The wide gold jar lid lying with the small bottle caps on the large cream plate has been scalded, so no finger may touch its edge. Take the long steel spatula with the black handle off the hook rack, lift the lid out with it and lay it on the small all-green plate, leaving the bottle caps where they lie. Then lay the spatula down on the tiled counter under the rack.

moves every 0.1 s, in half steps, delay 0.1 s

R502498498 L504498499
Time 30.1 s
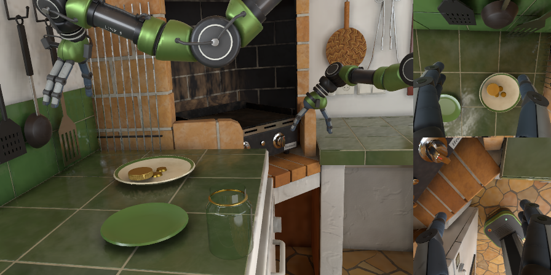C515 R600589599490599512599511494126t500425646i512574647m488574647e659528513 L413524466473596508528500596126t500575645i512426647m488426647e505499439

R502494498 L504492499
R502482498e500482502 L504480499e498480502
R504470499e499468504 L502466498e498466502
R504464501e499460504 L502462498e500460502
R504476499e499472504 L504474499e500472502
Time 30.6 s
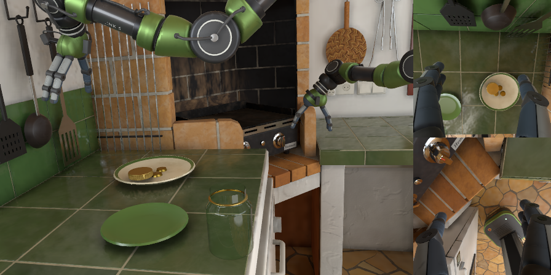C515 R600586599490599512599511494126t500425646i512574647m488574647e659526513 L413520466473596508528500596126t500575645i512426647m488426647e505496439

hold
hold
hold
R502498500 L502496500
hold
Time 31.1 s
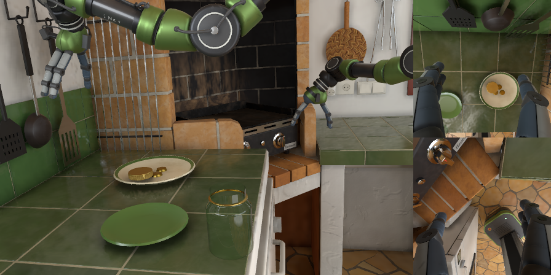C515 R600584599490599512599511494126t500425646i512574647m488574647e659522513 L413518466473596508528500596126t500575645i512426647m488426647e505493439

L504496501t500497500i500503500m500503500
L506506522508506510500t500494502i500505502m500505502
L507520548518512520500t500499500i500501500m500501500
L510534582528520534500t500496500i500504500m500504500
L514540603537522542500t500495499i500505499m500505499
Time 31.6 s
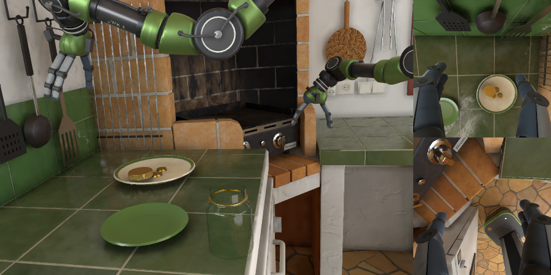C515 R600584599490599512599511494126t500425646i512574647m488574647e659522513 L413520471468593515532496595125t500572646i512429647m488429647e507495439

L519540612541522549500t500490499i500510499m500510499
L523538611544516554500t500496500i500502500m500502500
L524530605546510556500t500485502i500511502m500511502
L524526594546502558500t500495500i500505500m500505500
L519520579541492559500t500491499i500510499m500510499
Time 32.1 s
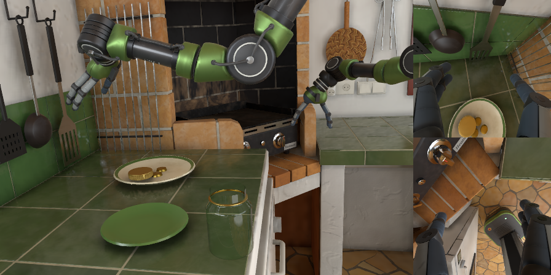C515 R600584599490599512599511494126t500425646i512574647m488574647e659522513 L416528495441567545548484586100t500558647i512441648m488441648e523508442

L517518560535484560500t500493499i500508499m500508499
L510516541527474560500t500490499i500510499m500510499
L506516524521464559500t500489500i500511500m500511500
L498514510509456557500t500489500i500512500m500512500
L494512501500452553500t500488500i500512500m500512500
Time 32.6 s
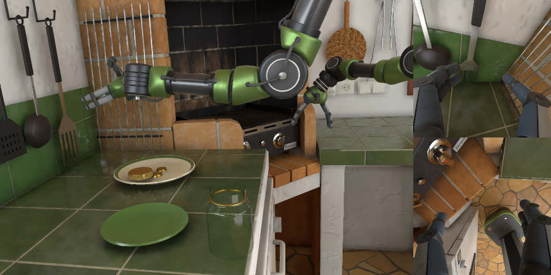C515 R600584599490599512599511494126t500425646i512574647m488574647e659522513 L417531507414525544541484590072t500545646i512455647m488455647e540518443

L491506496489454545500t500489500i500512500m500512500
L493502496485460536500t500494499i500505500m500505500
L494496499485472524500t500498500
Lt500495499i500504499m500504499
Lt500483496i500513497m500513497
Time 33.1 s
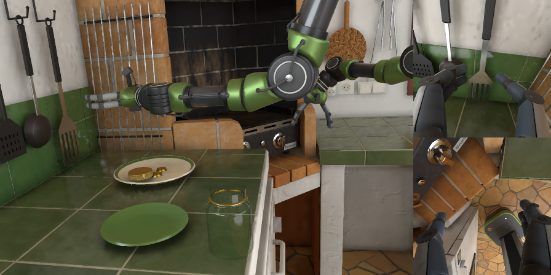C515 R600584599490599512599511494126t500425646i512574647m488574647e659522513 L415532506401501516516499599050t500533645i512466647m488466647e546519446

Lt500498500i500502500m500502500
Lt500504501i500499501m500499501
hold
hold
L502496498
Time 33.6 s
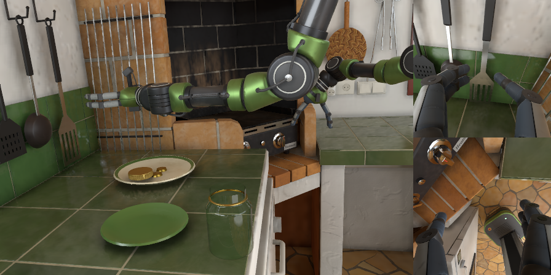C515 R600584599490599512599511494126t500425646i512574647m488574647e659522513 L415532506401500515515500599044t500531645i512470647m488470647e546519446

L504494499
hold
hold
hold
L468498508t500499500i500501500m500501500
L432498515t500496499i500503499m500503499
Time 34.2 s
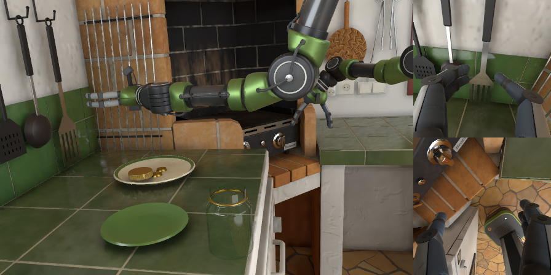C515 R600584599490599512599511494126t500425646i512574647m488574647e659522513 L415531506401500515515500599044t500531645i512470647m488470647e546519446

L404496522t500497500i500503500m500503500
L402500521t500493499i500506499m500506499
L417500518500500500500t500499501i500502501m500502501
L436498512t500495499i500504499m500504499
L454496507t500501500i500499500m500499500
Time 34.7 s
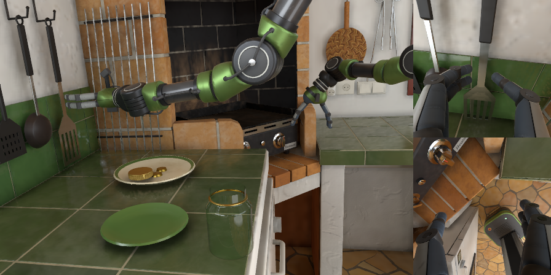C515 R599584600490599512599511494126t500425646i512574647m488574647e659522513 L396532510401500515515500599034t500526645i512475646m488475646e528510453

L464494505t500501500i500500501m500500501
L479494504t500502501i500499501m500499501
L491496502
hold
hold
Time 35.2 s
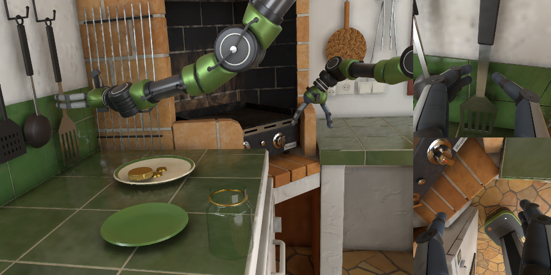C515 R600584599490599512599511494126t500425646i512574647m488574647e659522513 L390531511401500515515500599035t500527645i512474647m488474647e519503456

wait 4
L504498499
hold
hold
L504496499
hold
hold
hold
L502496500
hold
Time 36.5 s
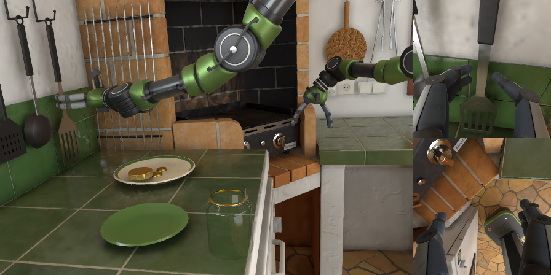C515 R600584599490599512599511494126t500425646i512574647m488574647e659522513 L390532512401500515515500599035t500527646i512474647m488475647e519503456

hold
hold
Lt500496500i500505500m500505500
Lt500495500i500506500m500506500
Lt500495500i500506500m500506500
Lt500495500i500506500m500506500
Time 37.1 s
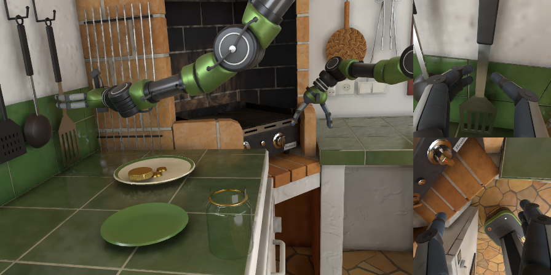C515 R600584599490599512599511494126t500425646i512574647m488574647e659522513 L390532512401500515515500599029t500524646i512478647m488478647e519503456

Lt500495500i500506500m500506500
Lt500495500i500506500m500506500
Lt500495500i500506500m500506500
Lt500499500i500501500m500506500
Lt500495498i500505498m500504498
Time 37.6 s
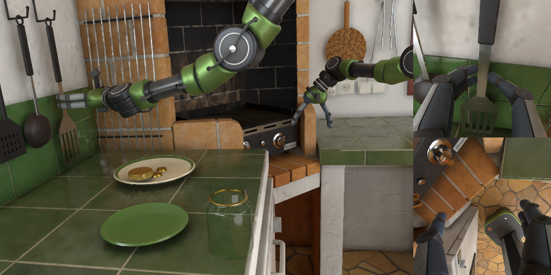C515 R600584599490599512599511494126t500425646i512574647m488574647e659522513 L390532512401500515515500599015t500518646i512485647m488485647e519503456

Lt500486494i500511495m500510495
Lt500477489i500517492m500516492
Lt500477488i500518492m500517492
Lt500478489m500517492
Lm500518492
Lt500479490
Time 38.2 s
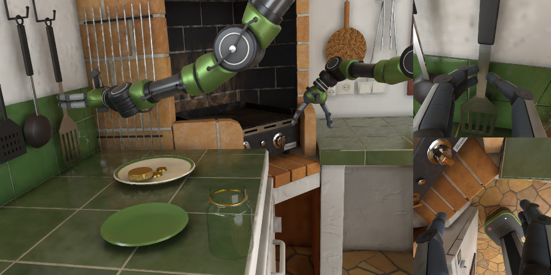C515 R600584599490599512599511494126t500425646i512574647m488574647e659522513 L390532512401500515515500599012t500515644i512486646m488487647e519503456

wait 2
L525492497498500491500
L544484492498500481500
L565478488495500473500
L573472484494498470500
L577470483492498468500
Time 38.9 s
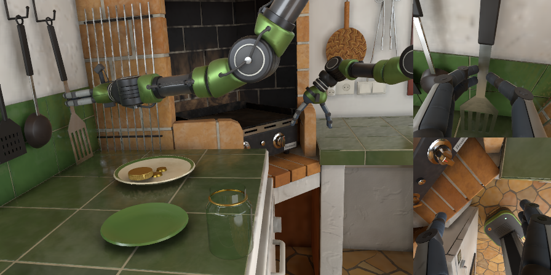C515 R600584599490599512599511494126t500425646i512574647m488574647e659522513 L397530511402511516516500599012t500515644i512486647m488487647e527509453

L585468480491498464500
L592466479492498458500
L596460478490496455500
L594454478491496453500
L588448479490498455500
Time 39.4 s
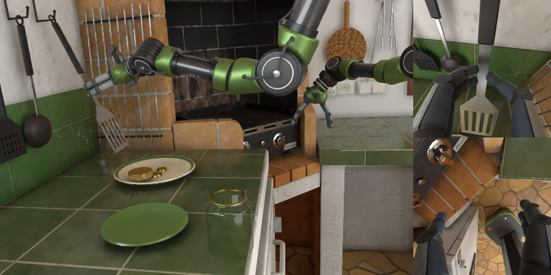C515 R600584599490599512599511494126t500425646i512574647m488574647e659522513 L415524507409539513515503599012t500515644i512486647m488487647e541517449

L579446481492498460500
L564446484492500466500
L551446490493500472500
L536450493496500479500
L527458495497500485500
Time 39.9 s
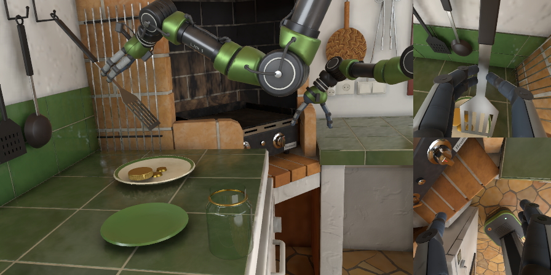C515 R600584599490599512599511494126t500425646i512574647m488574647e659522513 L430514503422562509515504599012t500515644i512486647m488487647e542517449

L519466496
L515472497
L515470499
L515468497502500502500
L521472496502500509500
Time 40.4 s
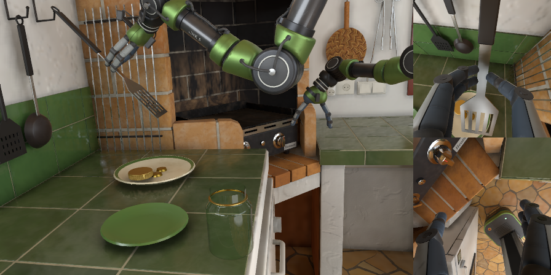C515 R600584599490599512599511494126t500425646i512574647m488574647e659522513 L433507503425566508515504599012t500515644i512486647m488487647e539516450

L530484494503500517500
L544502492505500525500
L551514490505500527500
L539512489504500521500
L522504494
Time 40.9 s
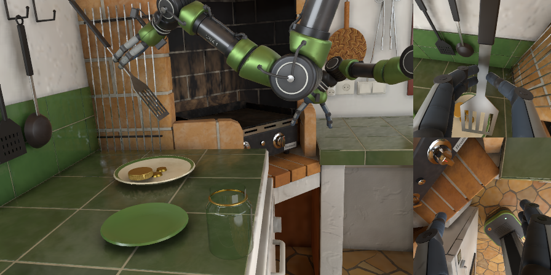C515 R600584599490599512599511494126t500425646i512574647m488574647e659522513 L440506502417555510515504599012t500515644i512486647m488487647e548520447

hold
hold
hold
hold
L502506478489502506500t500480491i500519491m500519491
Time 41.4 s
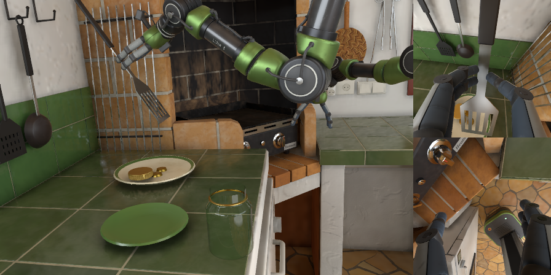C515 R600584600490599512599511494126t500425646i512574647m488574647e659522513 L441507501415552510515504599012t500515644i512486647m488487647e553521445

L503516456473506511500
L500526437460508517500
L499528431454510517500
L500526427447512518500
L503526425441516519500
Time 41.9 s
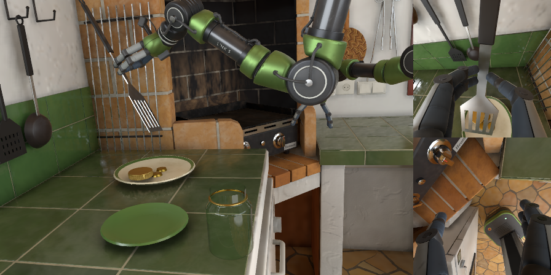C515 R600584599490599512599511494126t500425646i512574647m488574647e659522513 L441511491411546504518527595012t500516644i512487646m488487646e556522442

L503522423435520520500
L505522422431524519500
L509518424429528517500
L512516429428532514500
L513512435427534510500
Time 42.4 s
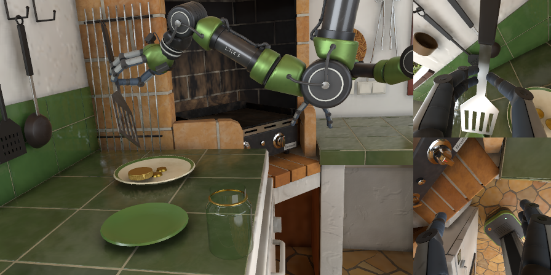C515 R600584599490599512599511494126t500425646i512574647m488574647e659522513 L441516475406534500525570567012t500516644i512487646m488487646e562524439

L514512442427536508500
L515512446428536504500
L516514450430538503500
L520514451431542497500
L523518454432544493500
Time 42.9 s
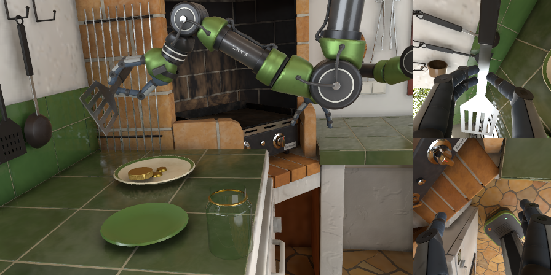C515 R600584599490599512599511494126t500425646i512574647m488574647e659522513 L444519463405531509532594513012t500516645i512487646m488487646e565524436

L527520454433544489500
L530522459435546487500
L534522460438548484500
L536524460441550480500
L540524461441552476500
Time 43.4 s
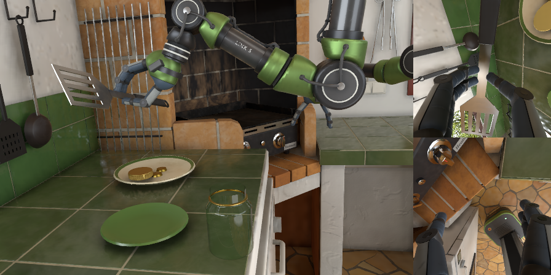C515 R600584599490599512599511494126t500425646i512574647m488574647e659522513 L450524455415547522535584457012t500516645i512487646m488487646e566524436

L542526461444554473500
L546524464449556472500
L550522465451556470500
L552516465455558469500
L554514466458560467500
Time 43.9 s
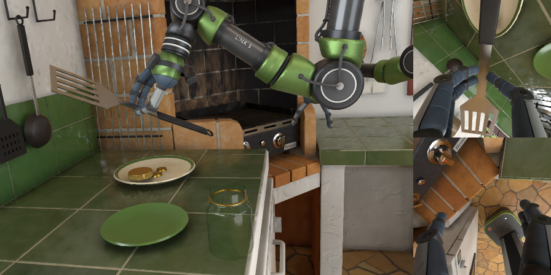C515 R600584599490599512599511494126t500425646i512574647m488574647e659522513 L459531447437572529522552418012t500516645i512487646m488487646e565524435

L554512466460562466500
L551512467462564464500
L549510469464566464500
L547512468468566465500
L545514468470568468500
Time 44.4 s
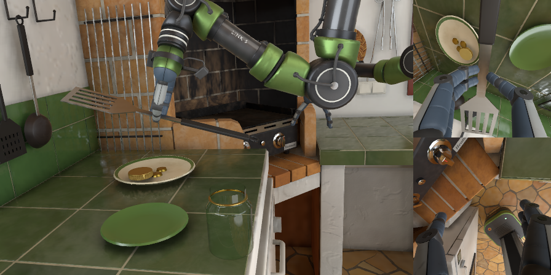C515 R600584599490599512599511494126t500425646i512574647m488574647e659522513 L471534440472592527489525404012t500516645i512487646m488487646e561524435

L541518467472570468500
L535524468473572470500
L531530469477572471500
L524538470479572473500
L520544471480570478500
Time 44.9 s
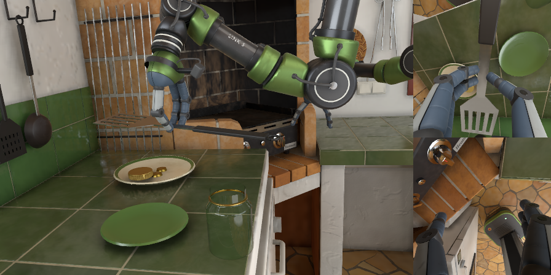C515 R600584599490599512599511494126t500425646i512574647m488574647e659522513 L479540433505599513446514417012t500516645i512487646m488487646e561523435

L513552474483566482500
L508556479487560485500
L503556482488554487500
L501554486490550490500
L498550489491546494500
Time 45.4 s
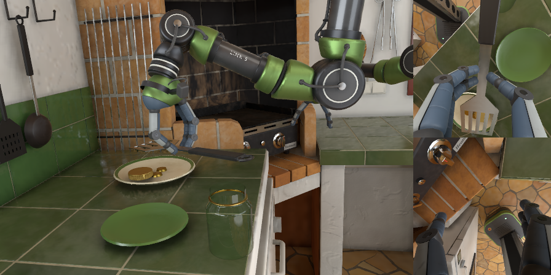C515 R600584599490599512599511494126t500425646i512574647m488574647e659522513 L481551428521598495416515448012t500516645i512487646m488487646e564524435

L497546493495540495500
L499530496496526497500
hold
hold
hold
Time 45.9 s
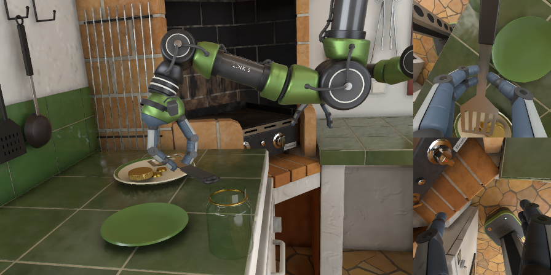C515 R600584599490599512599511494126t500425646i512574647m488574647e659522513 L480559427522597487407517467012t500516645i512487646m488487646e567524434

hold
hold
L502498498
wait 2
L499500506493502496500
L497502514485504495500
L494502521477506491500
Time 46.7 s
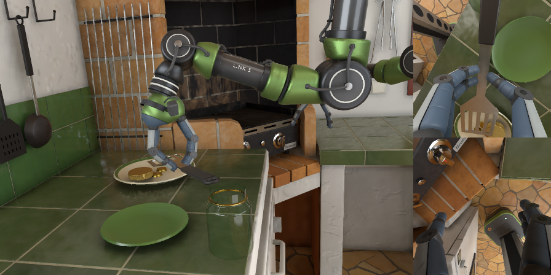C515 R600584599490599512599511494126t500425646i512574647m488574647e659522513 L480559427522597486407517467012t500516645i512487646m488487646e567524434

L493502525477504491500
L493504523479504492500
L494508519485502495500
L493514513490502498500
L495518507
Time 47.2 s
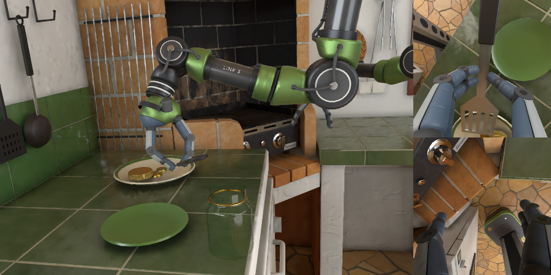C515 R600584600490599512599511494126t500425646i512574647m488574647e659522513 L478560431527592471407517467012t500516645i512487646m488487646e563524436

L492520500502502500500
L487518495505502503500
L484518491507504505500
L482516488509504506500
L482518486511504506500
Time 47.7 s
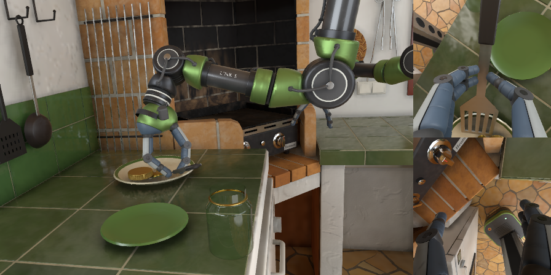C515 R600584599490599512599511494126t500425646i512574647m488574647e659522513 L476565432526592471407516469012t500516645i512487646m488487646e561524437

L482518486515502505500
L482518486515502505500
L482518486515502505500
L482518490516502503500
L479516492516500503500
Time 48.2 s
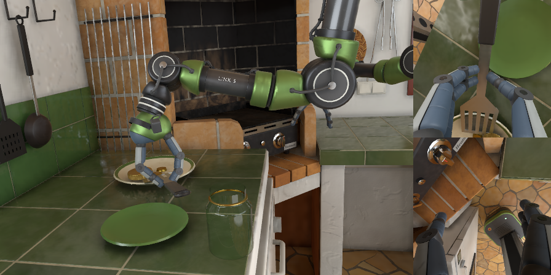C515 R600584599490599512599511494126t500425646i512574647m488574647e659522513 L471569429522595479405516472012t500516645i512487646m488487646e561523436

L478512498514500501500
L475508501510500500500
L476502508504498499500
L475496511500496498500
L482492519498494498500
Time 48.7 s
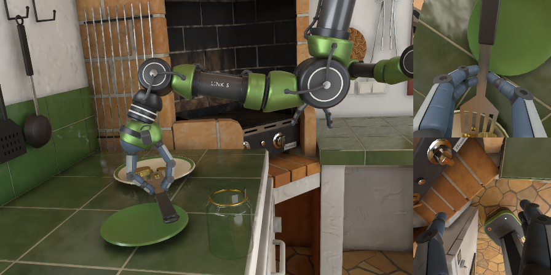C515 R600584599490599512599511494126t500425646i512574647m488574647e659522513 L466572429522597488405518474012t500516645i512487646m488487646e556523435

L487490524499494496500
L493488527499492496500
L495488527497492495500
L499490528498490498500
L500492531498492498500
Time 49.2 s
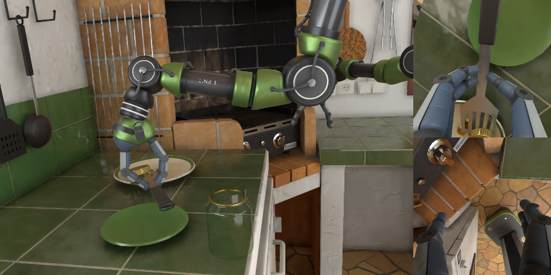C515 R600584599490599512599511494126t500425646i512574647m488574647e659522513 L463571434525596488407521469012t500516645i512487646m488487646e550521437

L502494529500492498500
L502494531500492498500
L504494531500492498500
L506494530498492498500
L511492529496490499500
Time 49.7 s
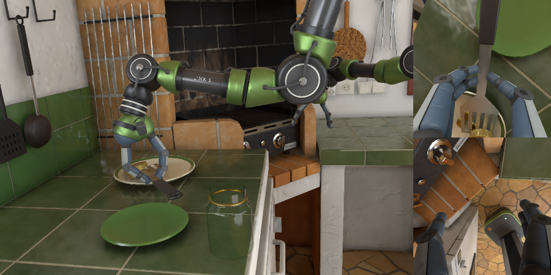C515 R600584599490599512599511494126t500425646i512574647m488574647e659522513 L463570441528595489410522463012t500516645i512487646m488487646e548520439

L513490527496488501500
L515488527493488503500
L515486525493488503500
L515488525492488500500
L515488527492488500500
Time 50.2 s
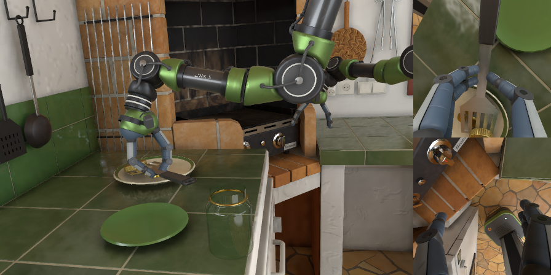C515 R600584599490599512599511494126t500425646i512574647m488574647e659522513 L465569447528595488413520455012t500516645i512487646m488487646e548520441

L515488527492488500500
L515488529494488501500
L513488527494488501500
L513488527494488501500
L513490527494488501500
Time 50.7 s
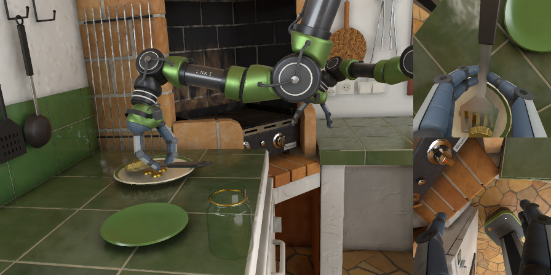C515 R600584599490599512599511494126t500425646i512574647m488574647e659522513 L467567453529595485417517446012t500516645i512487646m488487646e547520443

L515490529492490500500
L513492529492490500500
L513490529494490501500
L513492527496488501500
L515494527498486502500
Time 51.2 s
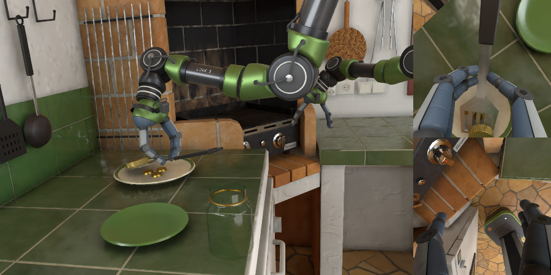C515 R600584599490599512599511494126t500425646i512574647m488574647e659522513 L470565459530594482422513439012t500516645i512487646m488487646e546519446

L515496527498486502500
L515498527500488502500
L515498527500488502500
L515498527500488502500
L515498529498488502500
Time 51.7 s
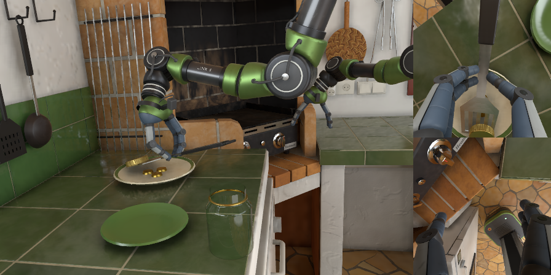C515 R600584599490599512599511494126t500425646i512574647m488574647e659522513 L472565465530594484428511432012t500516645i512487646m488487646e546519448

L513498529498488502500
L513502525502486502500
L516506522505484505500
L517512520509484506500
L517514518511484508500
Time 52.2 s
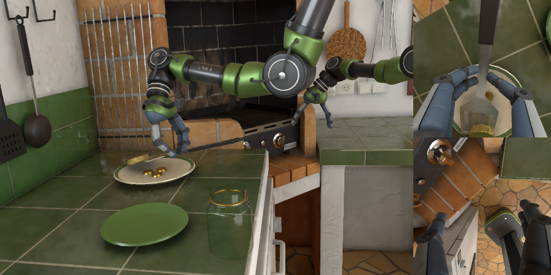C515 R600584599490599512599511494126t500425646i512574647m488574647e659522513 L475565471530595487435510425012t500516645i512487646m488487646e545518450

L517514518511484506500
L517514520511484506500
L515512519509486508500
L515514517508488510500
L512514511504492513500
